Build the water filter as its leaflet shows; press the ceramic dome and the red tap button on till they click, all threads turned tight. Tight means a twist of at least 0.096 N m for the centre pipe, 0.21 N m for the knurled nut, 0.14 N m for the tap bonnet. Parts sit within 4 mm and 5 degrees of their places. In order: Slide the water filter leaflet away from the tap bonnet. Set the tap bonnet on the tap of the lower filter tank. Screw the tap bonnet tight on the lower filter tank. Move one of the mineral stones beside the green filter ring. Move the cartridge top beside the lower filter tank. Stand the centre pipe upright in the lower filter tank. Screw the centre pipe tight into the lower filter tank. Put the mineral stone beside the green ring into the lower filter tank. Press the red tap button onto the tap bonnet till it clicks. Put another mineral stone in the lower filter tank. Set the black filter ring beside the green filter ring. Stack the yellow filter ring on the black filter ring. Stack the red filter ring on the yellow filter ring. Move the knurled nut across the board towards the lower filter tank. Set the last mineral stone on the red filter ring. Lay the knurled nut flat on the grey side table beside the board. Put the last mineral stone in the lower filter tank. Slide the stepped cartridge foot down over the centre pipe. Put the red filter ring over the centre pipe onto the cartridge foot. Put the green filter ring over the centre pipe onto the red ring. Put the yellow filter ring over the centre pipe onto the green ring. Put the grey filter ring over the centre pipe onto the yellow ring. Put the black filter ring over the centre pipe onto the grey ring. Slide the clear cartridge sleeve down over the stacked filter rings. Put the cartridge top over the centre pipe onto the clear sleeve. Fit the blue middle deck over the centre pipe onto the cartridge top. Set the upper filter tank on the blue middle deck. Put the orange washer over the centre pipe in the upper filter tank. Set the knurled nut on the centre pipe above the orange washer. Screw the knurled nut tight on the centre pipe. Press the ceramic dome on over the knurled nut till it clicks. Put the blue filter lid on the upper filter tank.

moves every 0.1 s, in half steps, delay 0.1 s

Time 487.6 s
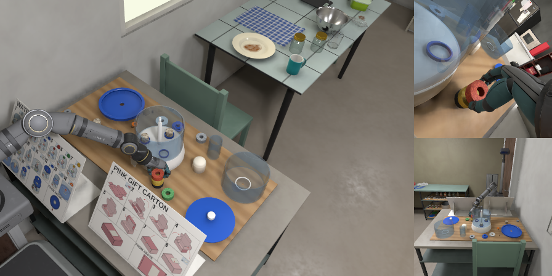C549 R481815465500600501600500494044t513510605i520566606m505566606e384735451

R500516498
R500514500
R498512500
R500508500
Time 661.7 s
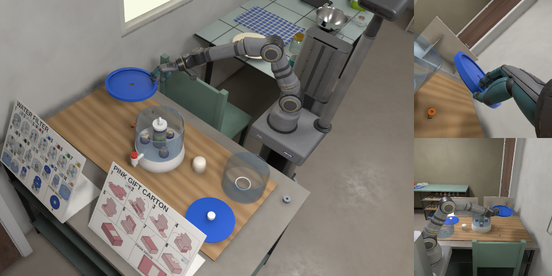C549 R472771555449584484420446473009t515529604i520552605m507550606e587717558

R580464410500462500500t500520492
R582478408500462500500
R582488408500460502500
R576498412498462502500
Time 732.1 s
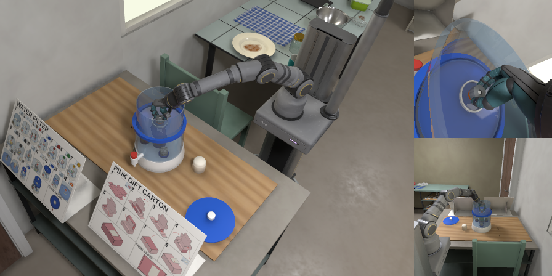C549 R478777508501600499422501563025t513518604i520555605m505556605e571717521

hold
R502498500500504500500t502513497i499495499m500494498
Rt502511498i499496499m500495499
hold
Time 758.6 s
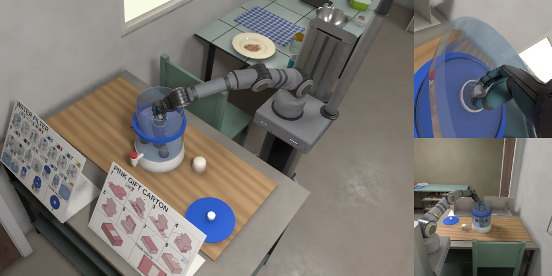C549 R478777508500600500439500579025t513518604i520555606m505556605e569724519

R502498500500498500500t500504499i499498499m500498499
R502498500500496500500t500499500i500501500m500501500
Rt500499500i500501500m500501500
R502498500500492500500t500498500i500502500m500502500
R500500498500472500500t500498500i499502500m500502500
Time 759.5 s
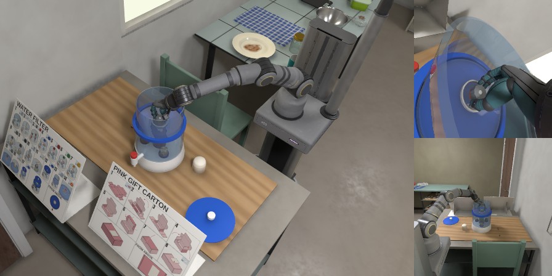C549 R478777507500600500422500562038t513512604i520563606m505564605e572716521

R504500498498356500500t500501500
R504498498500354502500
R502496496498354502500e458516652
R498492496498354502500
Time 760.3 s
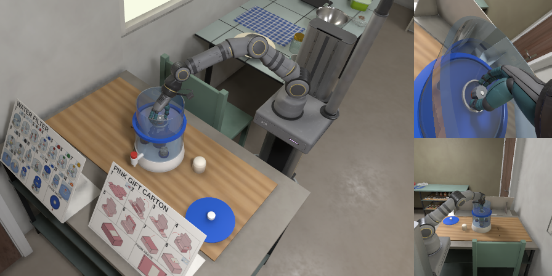C549 R479778506501600502432502426039t513513604i520565606m505566605e565715555

hold
R500500502498484500500
hold
hold
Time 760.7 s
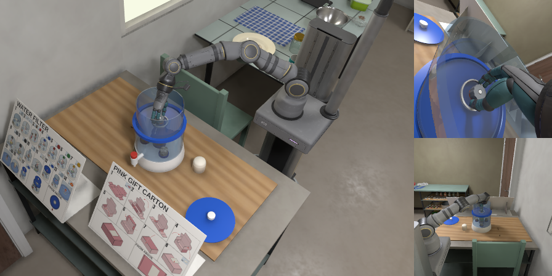C549 R479777507500600500457500410040t513513604i520566606m505566605e561724557

hold
Rt500503500i500497500m500497500
Rt500505500i500494500m500495500
Rm500495500
Rt500504500i500494500m500495500
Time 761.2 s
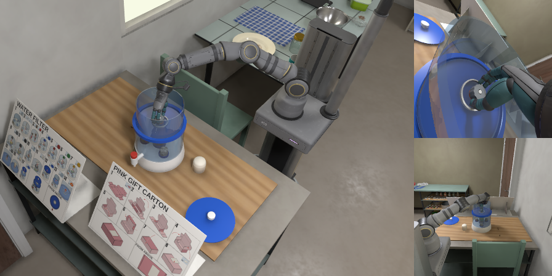C549 R479777507500600500458500409035t513515604i520563606m505563605e561724557

Rt499504500i500494500m500495500
Rt499499500i500494500m500495500
Rt499500500i500499500m500499500
Rt500507499i499497499m500498499
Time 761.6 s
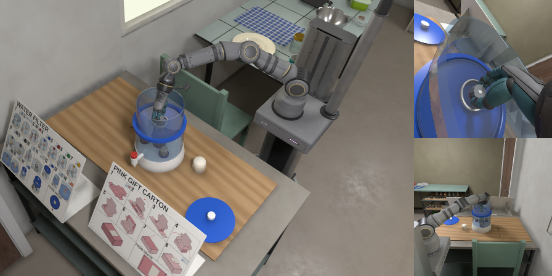C549 R479777507500600500458500409028t513517605i520557606m505558606e561724557

Rt501515497i499495498m500495498
Rt502518495i499492497m500493497
R500498498500506500500
R500498498500528500500i499491498m499492497
R500498498500558500500t501516496
R500500498502594500500
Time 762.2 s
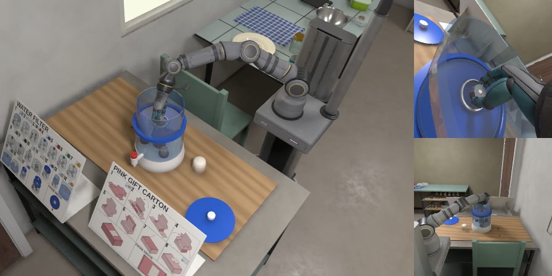C549 R478777507500600500454500411025t513519604i520556605m505557605e562723557

R500502500502620500500
R500502500502636500500
R500502502500642500500
R498500504500646502500
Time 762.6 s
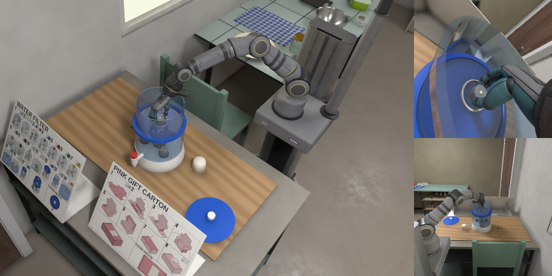C549 R479778507501600501414502448024t511519604i520555605m505557605e569710550

R498498504500648504500e532508363
R498496504502648504500
R500498502504646504500
R500498500504630504500
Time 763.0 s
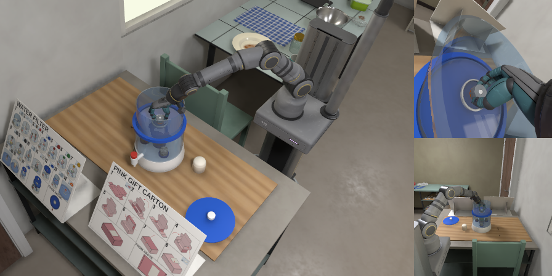C549 R478778507502600499403502523024t512520604i521556605m505558605e575708529

R502498500504606504500
R502498500502570502500
Rt503517496
hold
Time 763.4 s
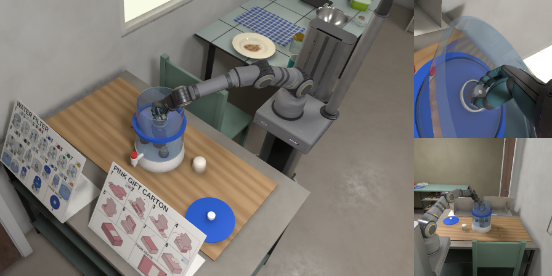C549 R478777507500600500434500575024t512519604i521556605m505557605e570721519

hold
hold
hold
R502498500500498500500t502513497i499493498m500494498
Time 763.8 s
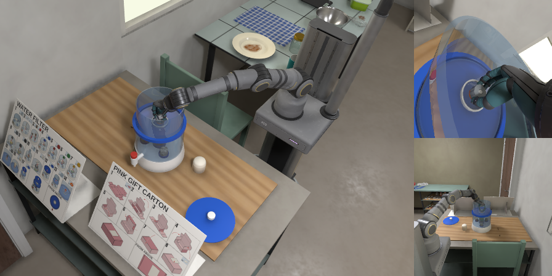C549 R478777507500600500439500579024t513520604i521556605m505557605e569724519

Rt501504499i499498499m500498499
Rt500499500i500501500m500501500
R500500500500494500500t500499500i500501500m500501500
R500500500500472500500t500498500i500501500m500502500
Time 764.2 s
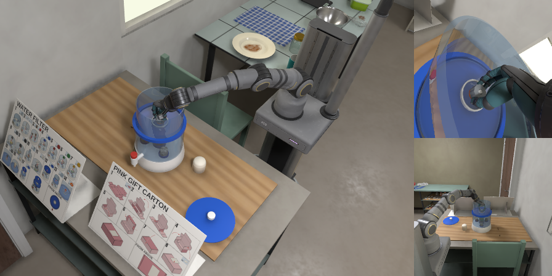C549 R478777507500600500438500579027t513518604i521558605m505559605e569723519

R500500500500444500500t500498500i500502500m500502500
R500500500500410500500t500494500i500507500m500505500
R500500500500382500500i500507500m500505500
R502500500498366500500t500497500
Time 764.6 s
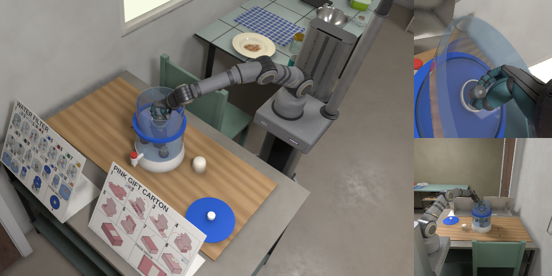C549 R478778507501600500417501556035t513514604i521562606m505562605e572716521

R504500498498356500500i499502500
R502498498498354502500
R500496498498354502500
R498492498498354502500e443554650
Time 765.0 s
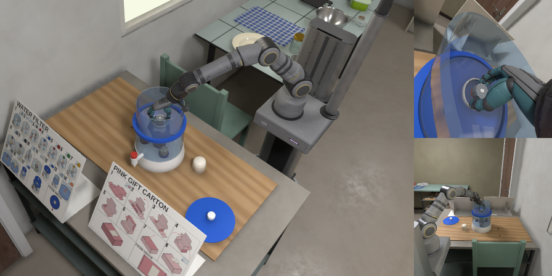C549 R479779507502600501401502484039t513514604i520566606m505565605e574706536

R496488500496356502500t499499500e436586626
R494486503492372503500
R495488505492396503500
R499496506494432501500
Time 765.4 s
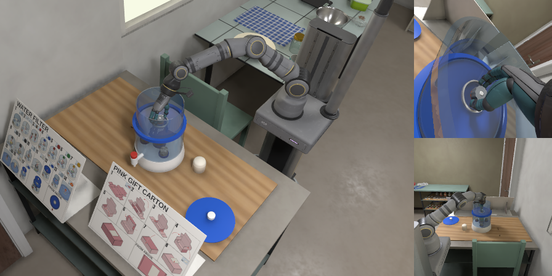C549 R479778506500600502438502422039t513513604i520565606m505565605e565715555

hold
hold
hold
R500498500500498500500
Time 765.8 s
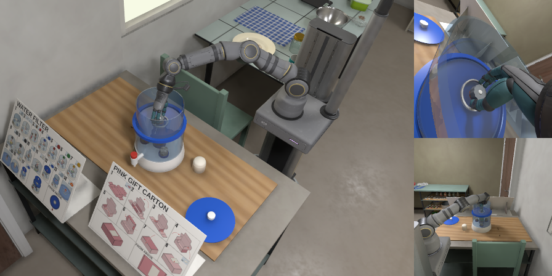C549 R479777507500600500457500410039t513513604i520565606m505565605e561724557

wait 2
Rt500503500i500497500m500497500
Rt500505500i500495500m500495500
Ri500495500
Rt500504500i500494500m501495500
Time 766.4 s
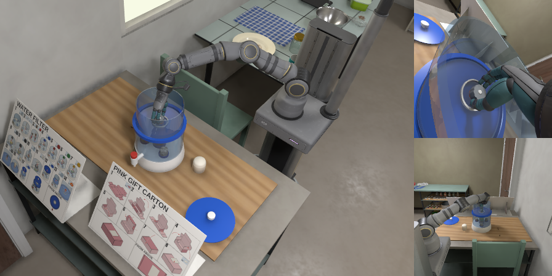C549 R479777507500600500457500410035t513515604i520563606m505563605e561724557

Rt500504500i500494500m501495500
Rt500499500i500494500m500495500
Rt500501500i500499500m500499500
Rt500507499i500497499m500498499
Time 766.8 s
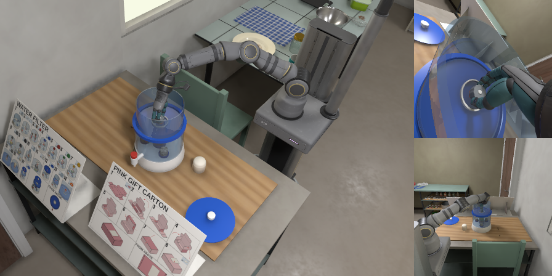C549 R479777507500600500457500410028t513517605i520557606m506558606e561724557

Rt501514497i499495498m500495498
R500500500t501518495i499492497m499493497
R500500498500504500500t501516496i499492498
R500500498500528500500t501516496i499491498m500491497
R498500498500558500500
R500500498502594500500m500492498
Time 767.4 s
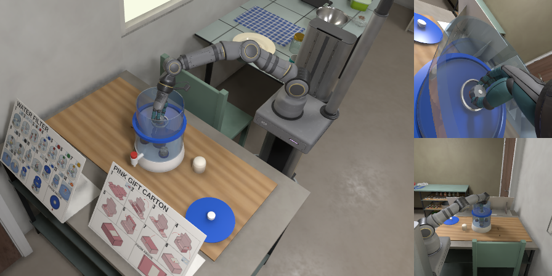C549 R479777507500600500455500411025t513519604i520556605m505557605e561723557

R500502498502620500500
R500504500500636500500
R498502502498644502500
R498500502498646502500
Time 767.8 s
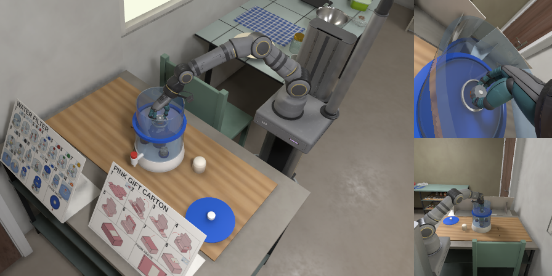C549 R479778507501600501410502457024t511519604i520555605m505557605e569710550

R498498502500648504500t505517496
R498498502502648504500
R498498502504646504500
R498498500504628504500
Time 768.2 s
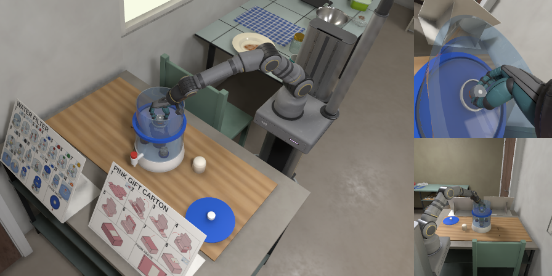C549 R478777507502600499403502523024t512519604i520556605m505557605e575708529

R500500498504606502500
R502500498502570502500
hold
hold
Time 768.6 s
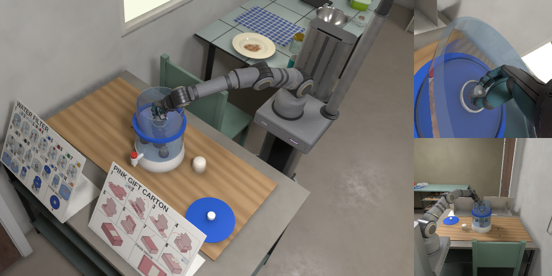C549 R478777508500600499434500575025t512519605i520555605m505557605e570722519

hold
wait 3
Rt502513497i499494499m500494498
R500500500500498500500t501504499i500498499m500498499
Rt500499500i500501500m500501500
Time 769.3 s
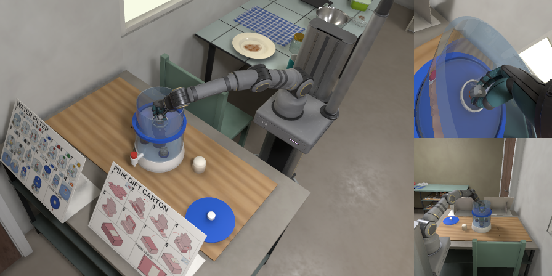C549 R478777507500600500439500579025t512519604i520556606m505557605e569724518

R500500500500492500500t500499500m500501500
R500500500500472500500t500498500i500502500m500502500
R500500500500444500500t500498500i500502500m500502500
R500500500500410500500t500495500i500507500m500506500e535410544
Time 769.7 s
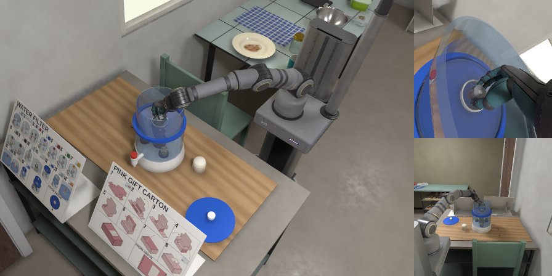C549 R478777507500600500436500576029t512517604i520558606m505559606e570722518

R500498500500384500500t500495500i500508500m500506500
R502500500500366500500t501497500i500506500
R504500498498356500500
R502498498498354500500
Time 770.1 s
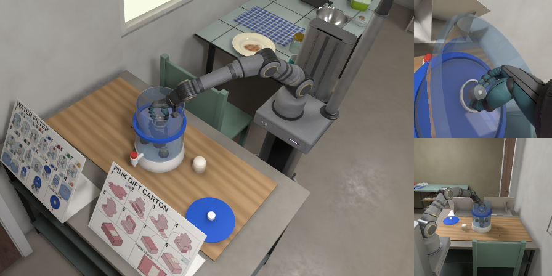C549 R478778507501600500405501532040t512512604i520565606m505565606e575709527

R500496498498354502500t500501500
R498492498498354502500
R496490500496356502500
R496488502494372503500i500501500
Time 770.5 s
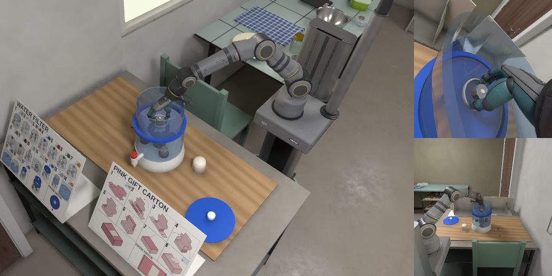C549 R479779507502600502410503457039t513514604i520565605m505565606e570708547

R496490504492396503500
R499494506494432501500
R500498504496462500500
R500500502
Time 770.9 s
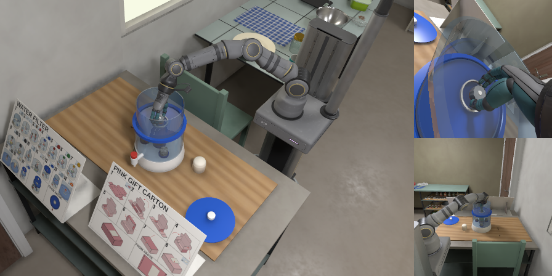C549 R478777507500600500451500413039t513513604i520566605m505566606e562721557

hold
hold
hold
Rt500503500i500497500m500497500
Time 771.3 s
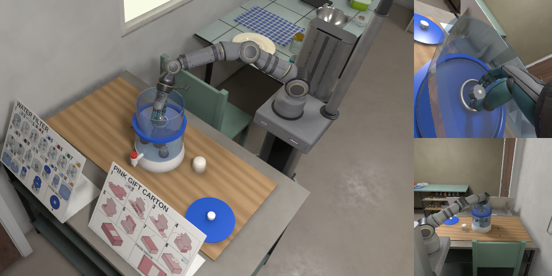C549 R478777507500600500457500410039t513513604i520566605m505566606e561724556

Rt500505500i500495500m500495500
R500500500i500495500m500495500
Rt500504500i500494500m500494500
Rt500504500i500494500m500494500
Rt500499500i500494500m500494500
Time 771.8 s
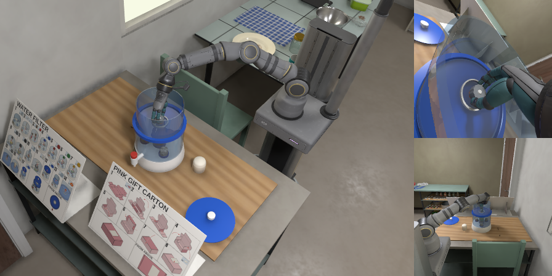C549 R478777507500600500457500410030t513517605i520560606m505560606e561724556

Rt500501500i500499500m500499500
Rt500508498i499497499m500497498
Rt501515496i499495498m500495497
Rt501518496i499492498m500493497
R500500498500504500500t501516496i499492498
R500498498500528500500t501516496m500492497
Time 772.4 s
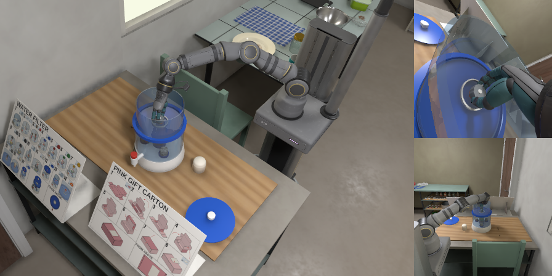C549 R478777507500600500457500410025t513520604i520557605m505557605e561724556

R500500498500558500500i499492498
R500500498502594500500
R500502500502620500500
R500502500502636500500
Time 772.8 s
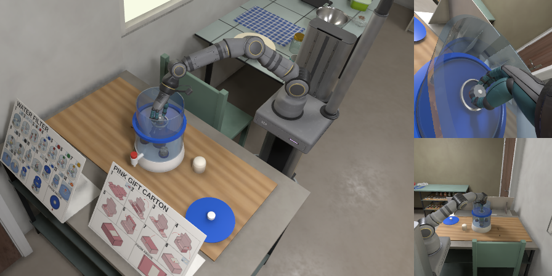C549 R478778507501600501431501427024t512519604i520556605m506557605e564717556

R500502502500644502500
R498500504500646502500e548474359
R498498504500648504500t505516496
R498498504500648504500
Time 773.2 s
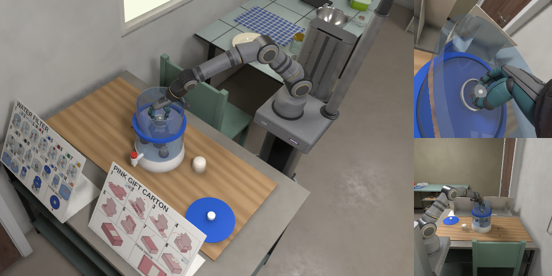C549 R478778507502600500400502494024t511520604i521556605m506557605e573706539

R498498502502646504500
R500498500504630504500
R500498498504606504500
R502498498504570502500
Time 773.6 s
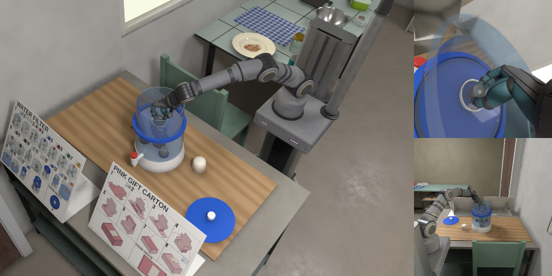C549 R478778508501600499423501563024t514519604i521556605m506556604e573714522

hold
hold
R500500500
hold
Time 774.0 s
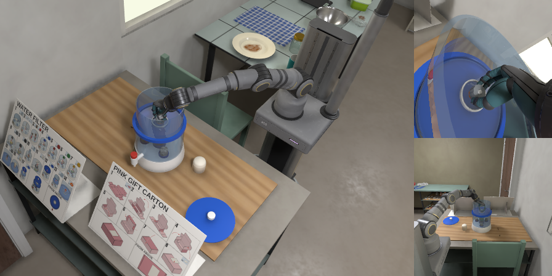C549 R478777508500600500439500579024t513519604i521556605m506556605e569724518

hold
R500500500500498500500t502513497i499494498m499495498
Rt501504500i500498500m500498500
Rt500499500i500501500m500501500
R500500500500494500500t500499500i500501500
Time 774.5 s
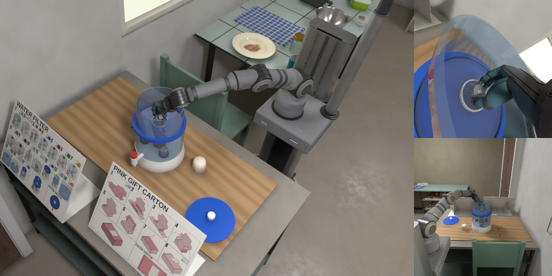C549 R478778508500600500438500579025t513518604i521556605m505557605e569724518

R500500500500472500500t500498500i500502500m500502500
R500500500500444500500t500498500i500503500m500502500
R500500500500410500500t500495500i500507500m500507500
R502500500500382500500t500495500i499507500m500507500
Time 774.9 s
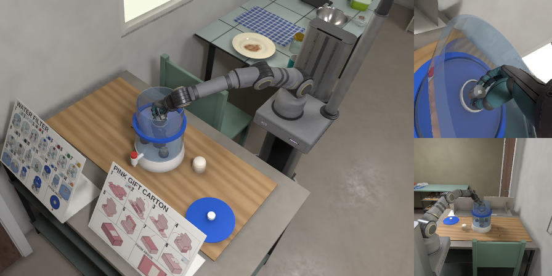C549 R478778508500600500433500574029t513516605i521558605m505558605e571719519

R502500498498366500500t500497500
R504500498498358500500t500500499
R502500498498354500500t500501500e475478644
R500496498498354502500
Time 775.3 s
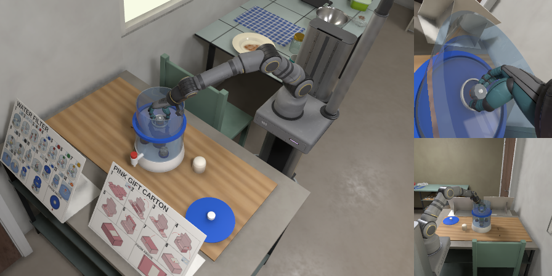C549 R478778508501600500403501523041t513512605i520565605m505565605e575707530

R498492498498352502500
R496488500495356505500
R494488503494372503500
R495490505492396503500
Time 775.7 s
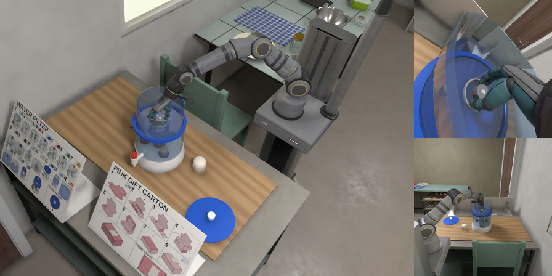C549 R479779507501600503420503440038t513514604i520565605m505565605e568711552

R496496504494432501500
R500500504496462500500
hold
hold
